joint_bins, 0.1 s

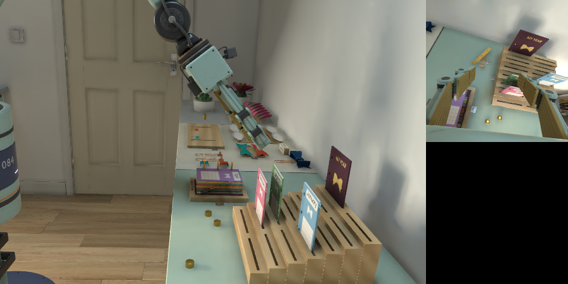R joints 15 35 123 -19 -17 -2, 852 -188 210, 63 -7 -77, 7 -99 15, 107. Torso joints 149. Base. Camera 701 -1068 466, 5 95 -30, 100 -3 6

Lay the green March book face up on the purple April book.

134 132 133 124 106 129 155 128 128 128 128
